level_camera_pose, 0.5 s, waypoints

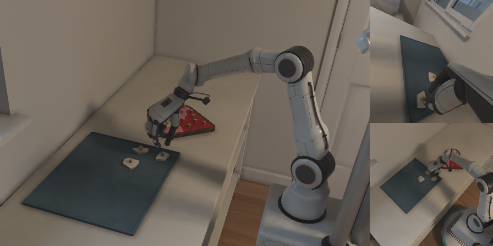R -17 918 1411, 0 100 -1, -86 -1 -52, 6, tips 21 47 177, 22 86 178, 9 62 105, -14 57 93, -30 55 84. Base. Camera 1775, 4 50 86, 100 -7 0
R496730603500600499414499448006t500500500i500500500m500500500r500500500l500500500 B500500500

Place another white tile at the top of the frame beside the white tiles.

R496740603499600500414499448006l501500499
